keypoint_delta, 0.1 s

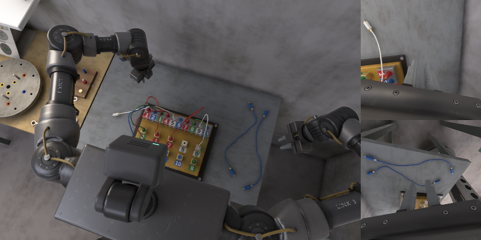R 367 1040 225, -30 95 -3, 12 0 -99, 21. L -210 1082 546, -9 99 7, 62 0 79, 17. Base. Camera 1238, -4 95 30, 100 4 0

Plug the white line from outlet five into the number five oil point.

R500500500 L488505496476497511485497505 B500500500
